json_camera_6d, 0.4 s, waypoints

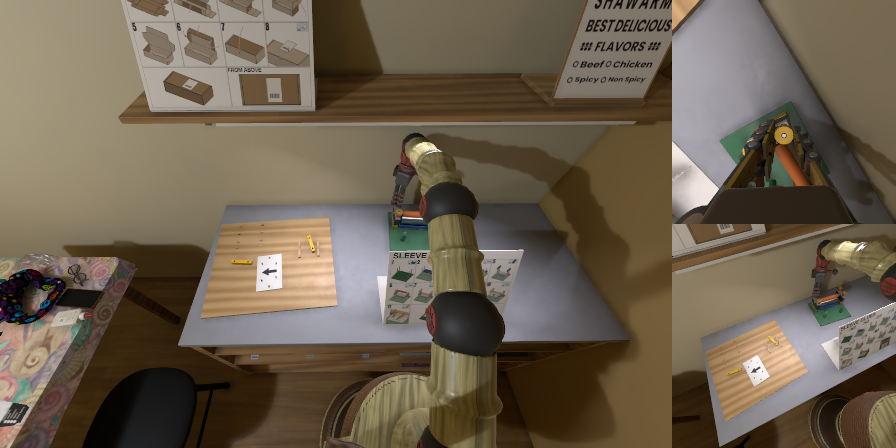R 272 -106 1086, 0 60 80, 52 -68 52, 27. Base. Camera 932, 0 -61 -79
{"arm": {"position": [0.272, -0.106, 1.086], "rotation": [-0.856, -0.413, 0.312, 0.517, -0.681, 0.518], "gripper": 0.027}, "base": [0.000, 0.000, 0.000]}

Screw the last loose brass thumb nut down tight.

{"arm": {"position": [0.273, -0.104, 1.085], "rotation": [-0.144, -0.785, 0.602, 0.990, -0.110, 0.093], "gripper": 0.000}, "base": [0.000, 0.000, 0.000]}
